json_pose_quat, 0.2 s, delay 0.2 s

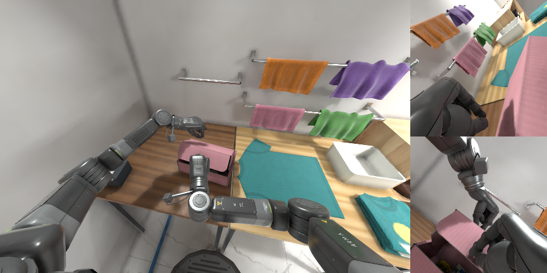R 454 107 919, 71 13 -69, 68 12 73, 0, tips 9 47 120, 21 46 124, 6 44 69, -10 41 61, -21 40 55. L 600 104 937, 25 -31 -92, -35 85 -39, 0, tips 15 -38 125, 17 -50 125, 6 -44 74, -10 -40 66, -21 -39 59. Base. Head 8 42. Camera 84 13 1425, 72 10 -69, 14 -99 0
{"right": {"position": [0.454, 0.107, 0.919], "rotation": [0.251, 0.589, 0.705, 0.305], "gripper": 0.000, "thumb": [0.009, 0.047, 0.120], "index": [0.021, 0.046, 0.124], "middle": [0.006, 0.044, 0.069], "ring": [-0.010, 0.041, 0.061], "little": [-0.021, 0.040, 0.055]}, "left": {"position": [0.600, 0.104, 0.937], "rotation": [0.094, -0.201, 0.958, -0.183], "gripper": 0.000, "thumb": [0.015, -0.038, 0.125], "index": [0.017, -0.050, 0.125], "middle": [0.006, -0.044, 0.074], "ring": [-0.010, -0.040, 0.066], "little": [-0.021, -0.039, 0.059]}, "base": [0.000, 0.000, 0.000], "head": [0.140, 0.735]}

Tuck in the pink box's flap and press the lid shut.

{"right": {"position": [0.454, 0.108, 0.918], "thumb": [0.011, 0.044, 0.121], "index": [0.021, 0.050, 0.125], "middle": [0.006, 0.044, 0.068], "ring": [-0.010, 0.041, 0.060]}, "left": {"position": [0.585, 0.090, 0.917], "rotation": [0.104, -0.194, 0.960, -0.172], "thumb": [0.016, -0.046, 0.123], "index": [0.018, -0.045, 0.123], "middle": [0.006, -0.044, 0.071], "ring": [-0.010, -0.040, 0.063], "little": [-0.020, -0.039, 0.056]}}
